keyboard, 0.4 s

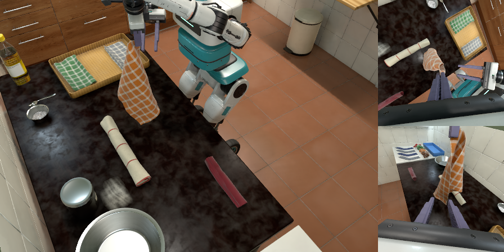R -171 837 1143, -4 64 -77, -100 1 5, 44. L -187 694 988, -8 96 26, -18 -27 95, 2. Base. Camera 1897, 0 77 64, 100 0 0

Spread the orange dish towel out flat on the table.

R> a3 f6 q1 L> x1
